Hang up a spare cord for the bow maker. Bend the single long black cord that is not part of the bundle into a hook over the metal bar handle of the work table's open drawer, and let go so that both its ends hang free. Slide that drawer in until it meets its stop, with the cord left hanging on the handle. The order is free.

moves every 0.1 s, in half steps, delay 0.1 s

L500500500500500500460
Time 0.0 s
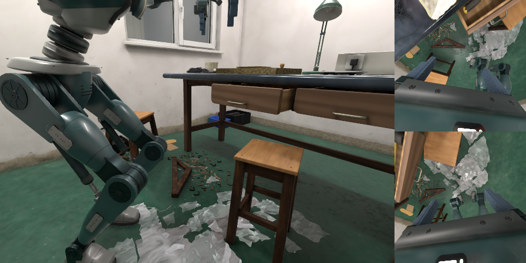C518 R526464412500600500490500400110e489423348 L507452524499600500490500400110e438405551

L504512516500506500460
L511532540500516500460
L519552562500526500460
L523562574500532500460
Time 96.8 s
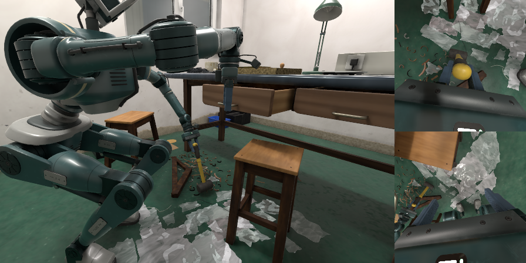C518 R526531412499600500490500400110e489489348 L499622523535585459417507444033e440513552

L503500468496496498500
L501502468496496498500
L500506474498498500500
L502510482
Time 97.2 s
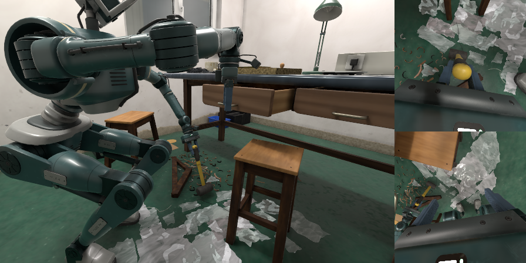C518 R526531412499600500490500400110e489489348 L499623516535585460419506442033e441514552

L502516490498498498500
L500510496
L500500498
hold
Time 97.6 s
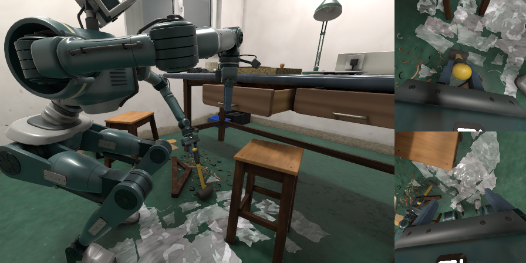C518 R526531412499600500490500400110e489489348 L499627514535585460419506441033e442517551

hold
hold
hold
L504494496500500498500
hold
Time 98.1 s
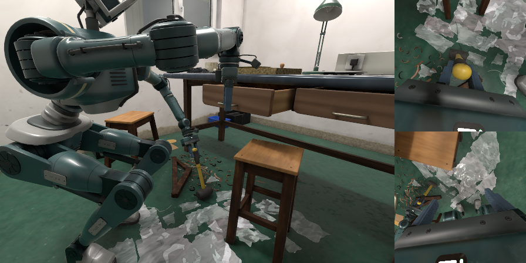C518 R526531412499600500490500400110e489489348 L499627514535585460419506441033e442517551

hold
hold
hold
L502498498
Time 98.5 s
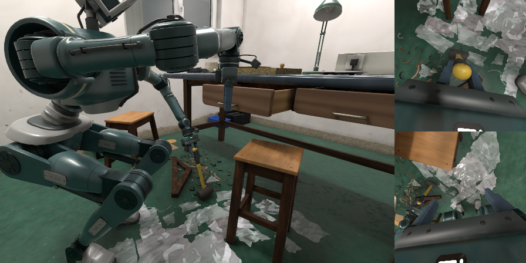C518 R526531412499600500490500400110e489489348 L499626514535585461419506441033e443517551

L502500498
L502500498
L502500498
L502502498
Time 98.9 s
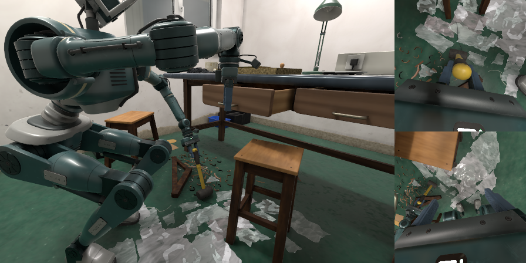C518 R526531412499600500490500400110e489489348 L499627514535585461419506441033e443517551

L500502498
L500502498
L502500498
L502500498
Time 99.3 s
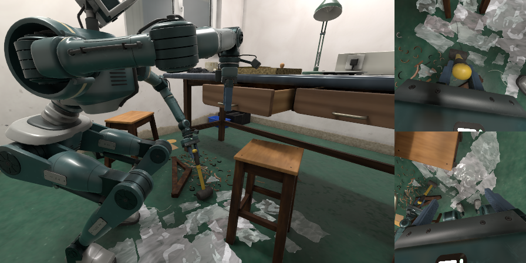C518 R526531412499600500490500400110e489489348 L499629514535585461419506441033e443518550

L500498500
L500496498
hold
hold
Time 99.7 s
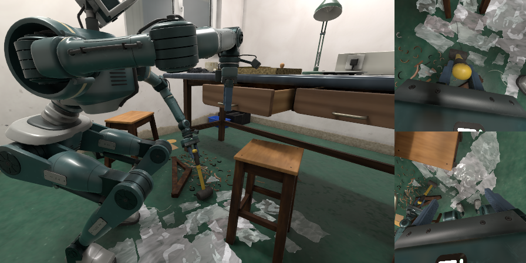C518 R526531412499600500490500400110e489489348 L499629514535585461419506441033e442519550

hold
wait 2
L498498500
L494498502
L490498504
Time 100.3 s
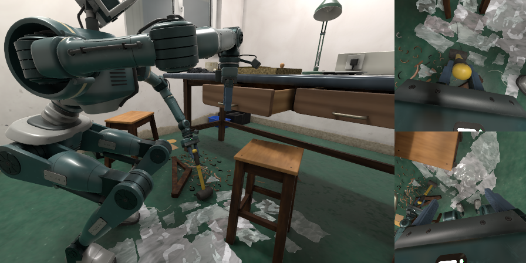C518 R526531412499600500490500400110e489489348 L499629514536585460419506441033e442519550

L490498504
L490498504
L490498506
L490498506
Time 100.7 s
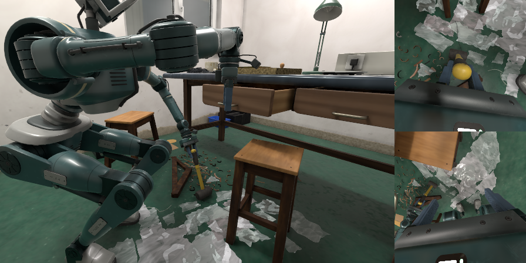C518 R526531412499600500490500400110e489489348 L497629515536584460420507441033e440519551

L490498506
L490498504
L490498504e490500502
L490498504e488502502
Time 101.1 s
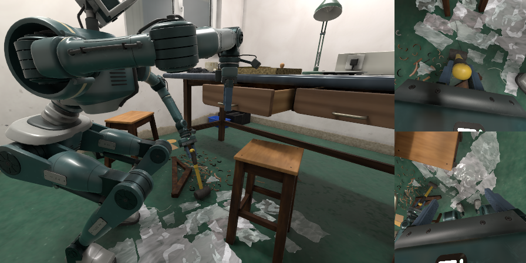C518 R526531412499600500490500400110e489489348 L495629516536585460420507441033e439518551

L490498504e488502502
L488498504e490500502
L488498504e492498502
L490498502e492500502
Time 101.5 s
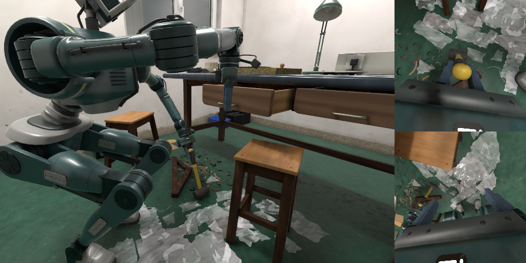C518 R526531412499600500490500400110e489489348 L493629517536584460419507441033e436518551

L490498502e490500502
L488498502e490498502
L488500502e492498502
L488500502e492500502
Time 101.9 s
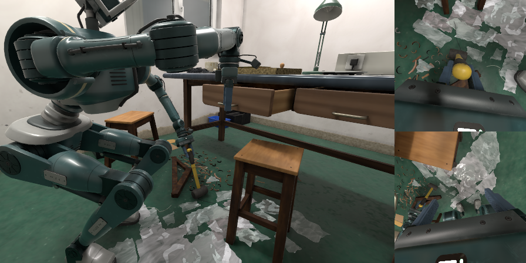C518 R526531412499600500490500400110e489489348 L490628517536584460419507441033e434518552

L486500504e492498502
L486498504e492496502
L488498504e492498502
L488500502e492498502
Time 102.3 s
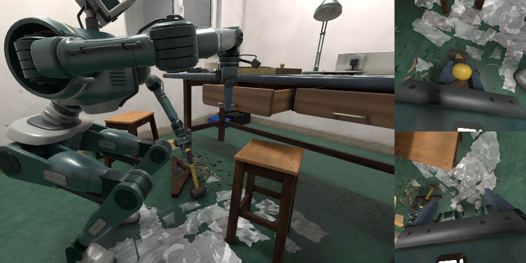C518 R526531412500600500490500400110e489489348 L488628517536584460419507441033e432518552

L488500502e492496502
L486498502e492496502
L486498502e492500500
L488500502e492500500
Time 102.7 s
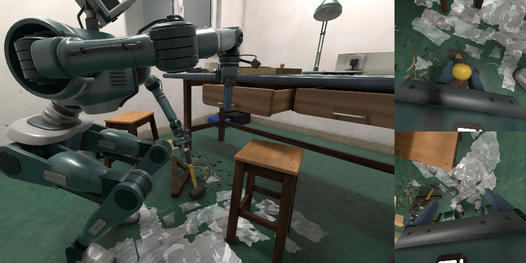C518 R526531412499600500490500400110e489490348 L486628518537584460419507441033e429518552

L490500502e494502500
Le498496502
hold
hold
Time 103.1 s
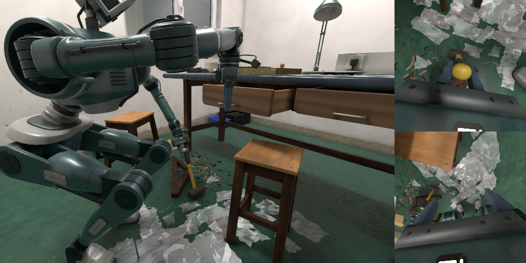C518 R526531412500600500490500400110e489489348 L484629518537584460420507441033e427518552

hold
hold
L494498502
L490498502
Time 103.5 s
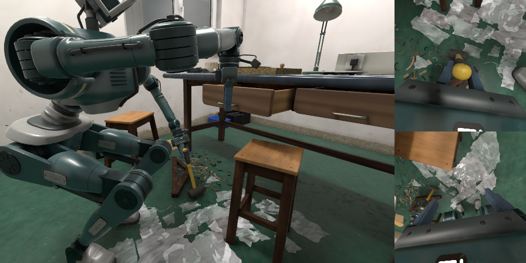C518 R526531412500600500490500400110e489489348 L484629518537584460419507441033e428518552

L488498500502500502500
L488500500
L486500502500500502500e492500500
L486500502e492500500
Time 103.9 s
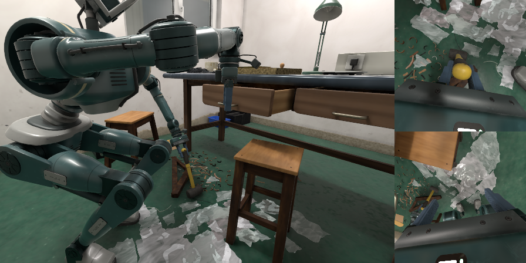C518 R526531412500600500490500400110e489489348 L482628518537584461420508441033e427517553

L484500500e498496502
L486500500e500494502
L484500500e502492502
L484500498500502506500e504492502
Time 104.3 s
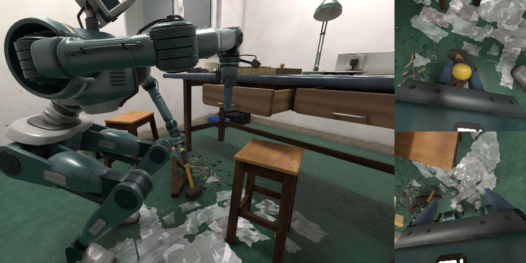C518 R526531412500600500490500400110e489489348 L480628518537584461420508441033e424518553

L484500498e504494502
L484500498e504494502
L484500498e504494502
L484500496e504494502
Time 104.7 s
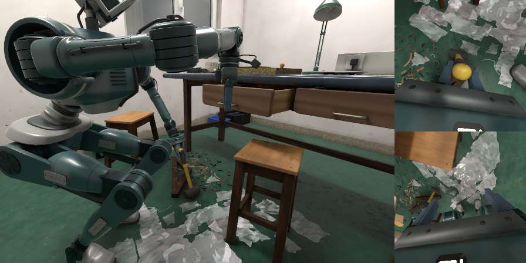C518 R526531412500600500490500400110e489489348 L477629517538584461420508441033e422517553

L482500496500502506500e504492502
L482500496e504492502
L484500496e506494502
L484500494e506494502
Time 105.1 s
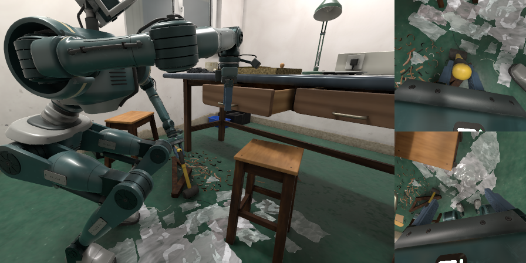C518 R526531412500600500490500400110e489489348 L475628516538584462420509441033e420517552

L484500494e508490504
L482500494e510490504
L484500494e508494502
L482500494e508492502
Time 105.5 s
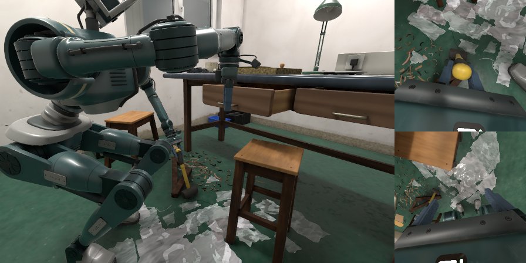C518 R526531412499600500490500400110e489490348 L473628515538584462420509440033e419517552

L486500494e510494502
Le512496502
hold
hold
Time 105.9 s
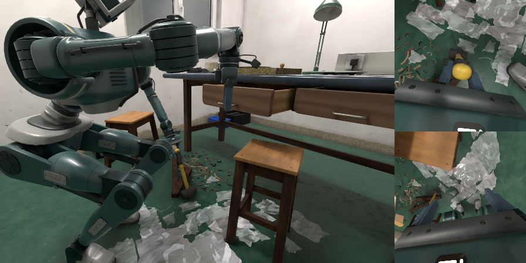C518 R526531412500600500490500400110e489489348 L472628515538585462420509441033e418517552

L494486498
L494472498
L504462500498502504500
L506464500
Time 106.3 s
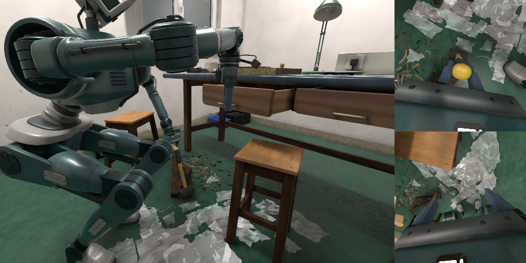C518 R526531412499600500490500400110e489489348 L471625515534586461419505441033e421513554

L504474502
L504482506498500496500
L504482498494502496500e472504498
L504482496e446516493
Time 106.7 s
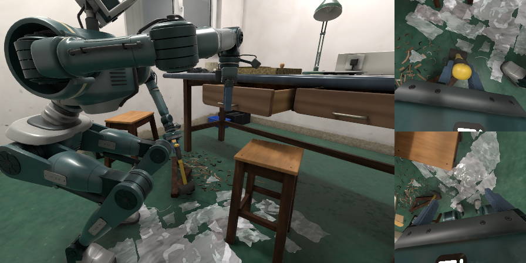C518 R526531412499600500490500400110e489489348 L471620515534585460419505442033e422507555

L500488508500500500500e424528487
L500488526e406540476
L501482532500498498500e412534475
L503478532e434526477
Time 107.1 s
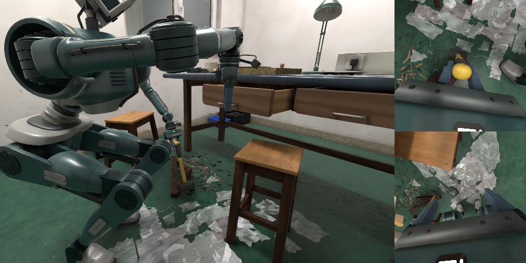C518 R526531412499600500490500400110e489489348 L471617518532585459418503442033e410511553

L505478530500498496500e452518481
L506478528e464518483
L506478528e470514486
L506478528e472518484
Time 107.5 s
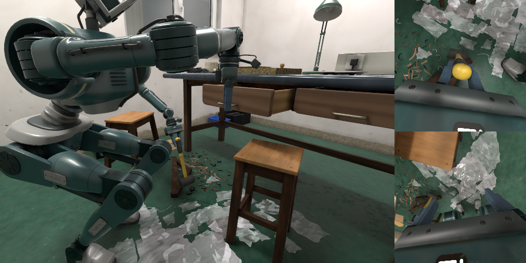C518 R526531412499600500490500400110e489489348 L472612525533586460419504442033e400514549

L508478526e474524482
L506480526498498498500e476526482
L504484522e480524484
L504488512e488518488
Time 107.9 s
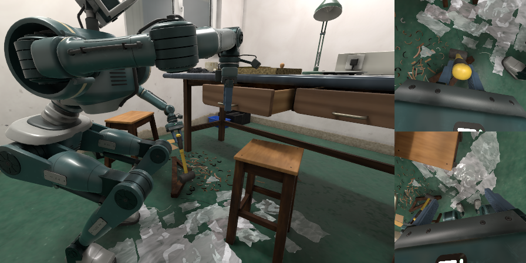C518 R526531412499600500490500400110e489489348 L474609531533586460419504442033e395518546

L502494504e494510494
Le498504498
hold
hold
hold
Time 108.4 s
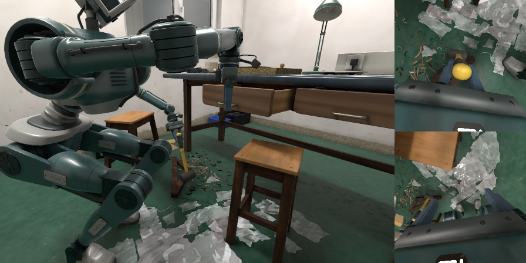C518 R526531412499600500490500400110e489489348 L474608532533585460419504441033e393520545

L500498500
L498498502
hold
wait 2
L512502486e500520492
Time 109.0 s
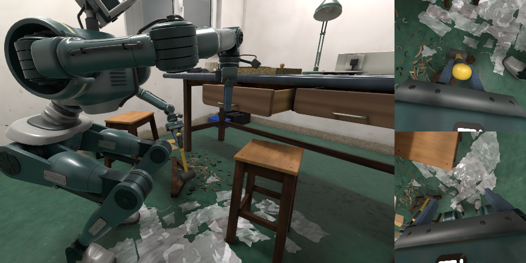C518 R526531412499600500490500400110e489489348 L474608532533585460419504441033e393520545

L526506472e506536488
L535506461496502496500e510546484
L539506457e516544486
L541508455e526532494
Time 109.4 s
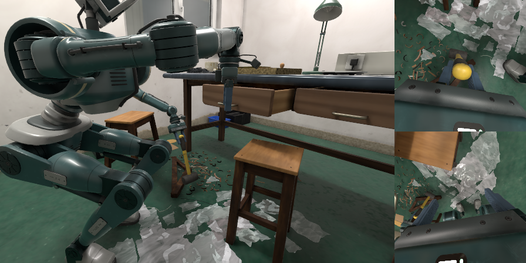C518 R526531412500600500490500400110e489489348 L479610526533585460419505442033e395526543

L541508457498502496500e532524501
L541506457e534522501
L541506457e534524499
L539506457e534526497
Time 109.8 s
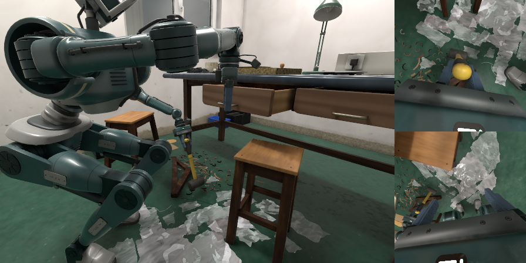C518 R526531412499600500490500400110e489489348 L488612516534585460418505443033e402531543

L539508457498500496500e534528493
L541506457e534530489
L541506457498502496500e534534485
L539508457
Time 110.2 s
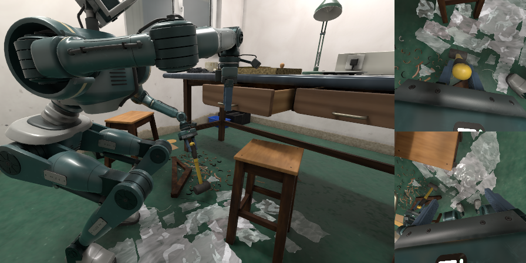C518 R526531412500600500490500400110e489489348 L497615507534585460418506443033e410537542

L539508455
L539508455
L539508457496502496500
L539512459
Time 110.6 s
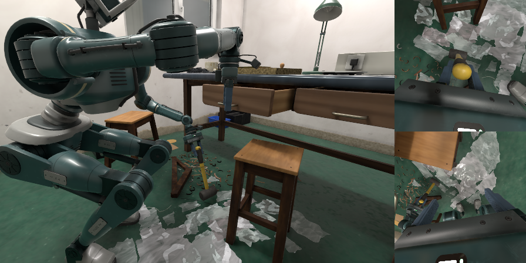C518 R526531412500600500490500400110e489489348 L506618498534585460418507444033e417545538

L539516459498504498500
L537520461498504498500
L535520463
L528516470498502498500
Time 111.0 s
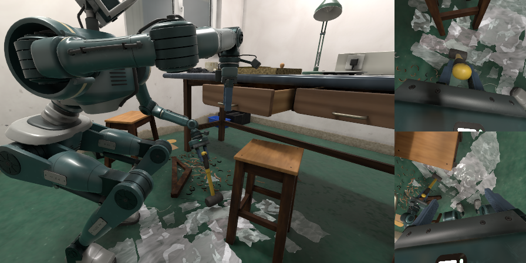C518 R526531412500600500490500400110e489489348 L514622489534585459416507446033e426552531

L522510478498504498500
L512504488
hold
L500496500
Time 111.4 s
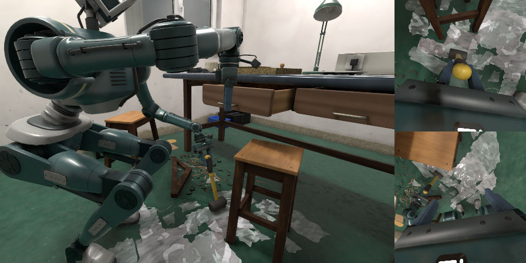C518 R526531412500600500490500400110e489489348 L518625485533585458415507447033e431556527

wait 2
L500498500
L500502500
L500504500
L500502500
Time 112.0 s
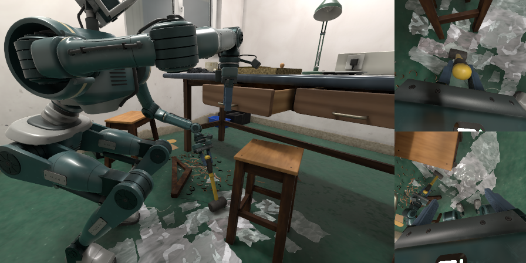C518 R526531412499600500490500400110e489489348 L518626485533585458415507447033e431556526

L500502500
L500502498
L500502498
L500502500
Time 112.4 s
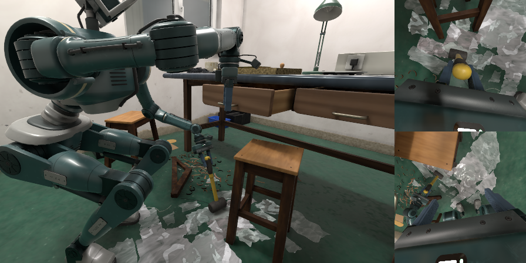C518 R526531412499600500490500400110e489489348 L518627485533585458415507447033e431556526

L500502500
L500502500
L500502500
L500504500
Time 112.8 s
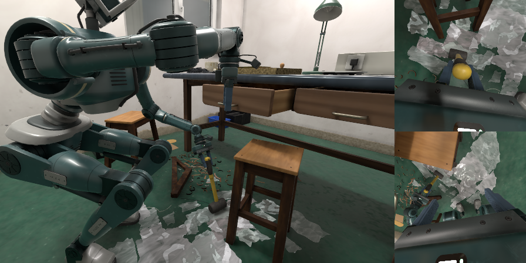C518 R526531412499600500490500400110e489489348 L518628485533584458415507447033e431557525

L500502500
L500498500
hold
hold
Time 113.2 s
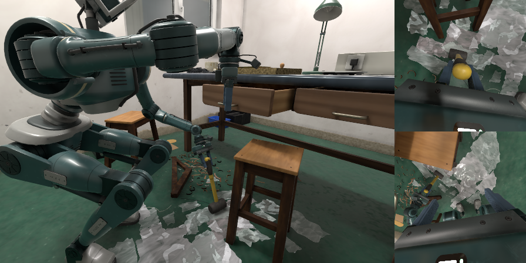C518 R526531412499600500490500400110e489489348 L518628486533584458415507447033e431557525

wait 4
L504498502
L508498506
L510498506
L510498508
L510498508
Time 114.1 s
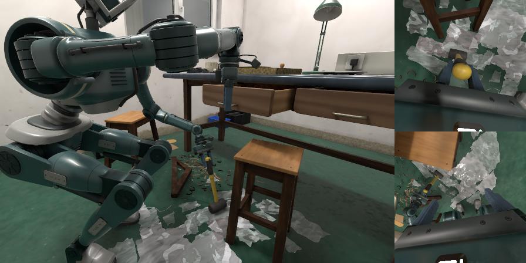C518 R526531412499600500490500400110e489489348 L519628486532584457415506447033e433557525

L508498508
L510498508
L510498508
L508500506
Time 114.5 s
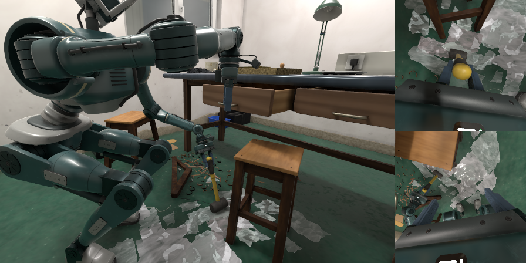C518 R526531412500600500490500400110e489489348 L521629488533584457415506447033e434557525

L508500506
L510500506502498496500
L510500508
L510500508
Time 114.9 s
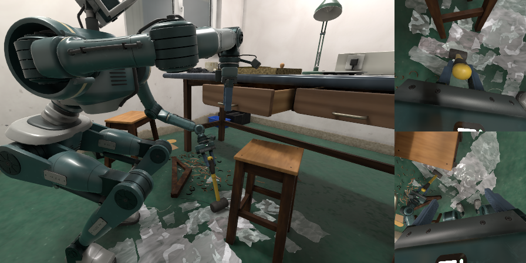C518 R526531412500600500490500400110e489489348 L522629489532584457415505447033e436556525

L510500510
L512500510
L510502508
hold
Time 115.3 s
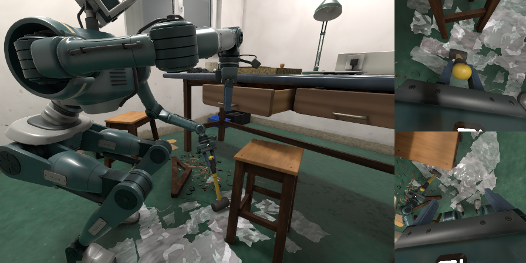C518 R526531412500600500490500400110e489489348 L524629491532584457415505447033e437556525

hold
L502482504506498494500
L502464506508496492500
L498452508
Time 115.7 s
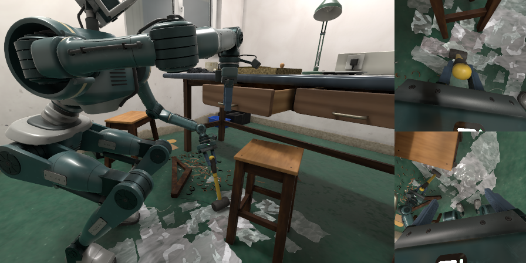C518 R526531412499600500490500400110e489489348 L525628492533585459416507447033e437556525

L492454518498500498500
L485462534498498498500
L479472540
L475478544498498498500
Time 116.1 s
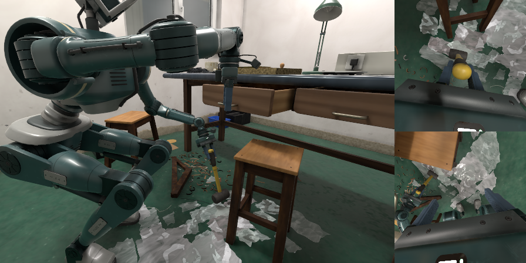C518 R526531412499600500490500400110e489489348 L523619496535585461417509446033e433551531

L475480546500498498500
L475480546500496498500
L475480546
L477480546500498498500
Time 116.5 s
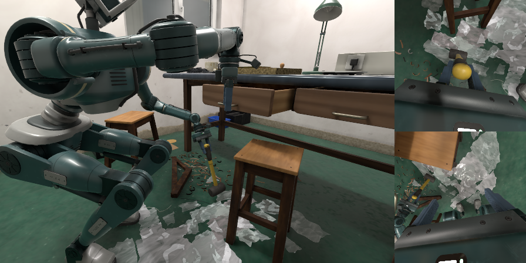C518 R526531412499600500490500400110e489489348 L517615505536585461418510444033e427546537

L477480546500498498500
L475480546500498498500
L475480546
L475480546498496498500
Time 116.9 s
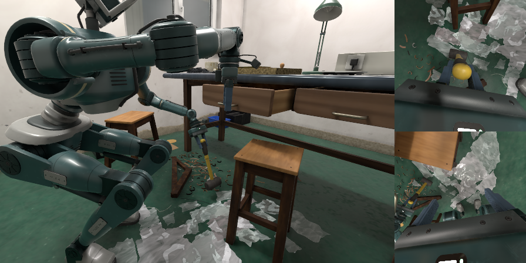C518 R526531412499600500490500400110e489489348 L512611515537585462418510443033e421539542

L475480546
L473482546500498500500
L475480546500498500500
L475480546500496498500
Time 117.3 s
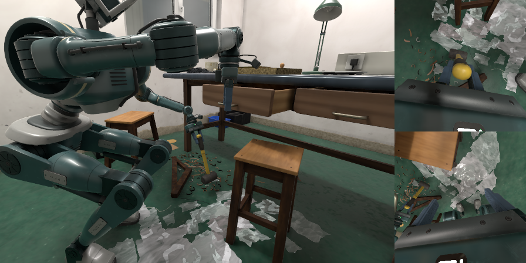C518 R526531412499600500490500400110e489489348 L506607525537585462419509442033e415533545

L475480546
L473480544
L475480544498498498500
L479484538
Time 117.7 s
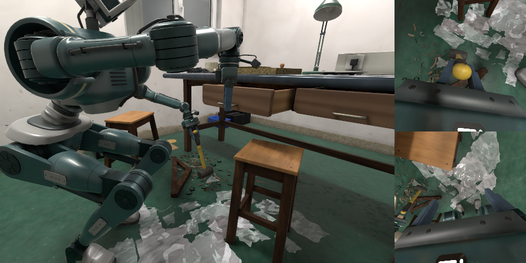C518 R526531412499600500490500400110e489489348 L500603535538585463420510440033e410530546

L486486530500498498500
L492492516
hold
hold
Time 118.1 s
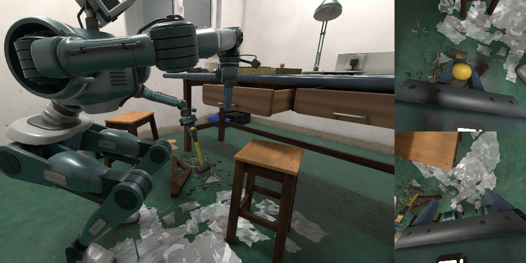C518 R526531412499600500490500400110e489489348 L497601542538585464421510439033e407529546

hold
L500502496498506498500
L502510492496514498500
L502520486496522500500
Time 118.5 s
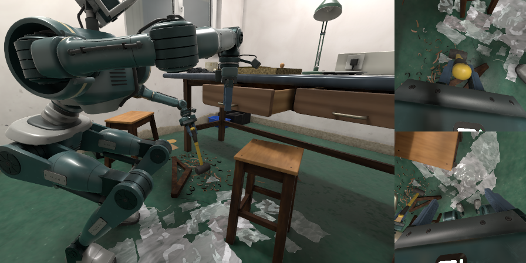C518 R526531412500600500490500400110e489489348 L497601541538585463420510441033e407529546

L502526482498526500500
L502530482498530498500
L502532482498532498500
L502532480498532500500
